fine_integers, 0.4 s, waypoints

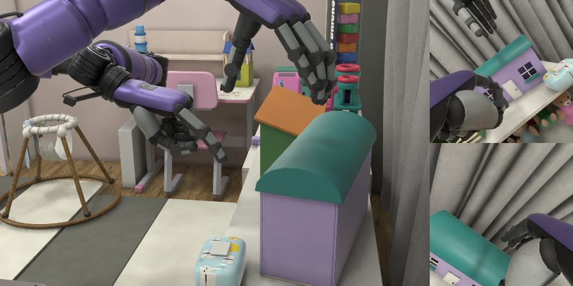R 1023 -60 969, 0 0 -100, 97 -22 0, 168, tips 27 -19 216, 37 183 218, 7 183 219, -22 184 213, -49 181 180. L 793 65 739, 34 -3 -94, -93 10 -35, 0, tips 57 -137 166, 51 -192 213, 9 -70 112, -17 -65 103, -38 -66 96. Camera 1126 -1165 1238, -19 92 -33, 98 19 -2
102285,-6045,96853,-24564,-19571,10,16800,2658,-1871,21614,3698,18260,21823,691,18329,21901,-2184,18391,21281,-4912,18106,17978,79268,6548,73876,-19286,21388,-3796,0,5734,-13690,16557,5072,-19194,21255,928,-7022,11210,-1691,-6543,10262,-3831,-6580,9569

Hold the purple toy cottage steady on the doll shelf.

done
